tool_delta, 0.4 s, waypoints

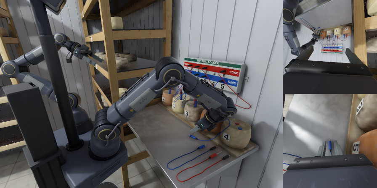R 264 470 648, -38 82 44, 75 0 66, 26. L -267 112 860, 82 58 -5, 6 0 100, 110. Base. Camera 1404, -2 36 93, 100 5 0

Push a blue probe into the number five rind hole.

R478498533500500500500 L500500500 B500500500
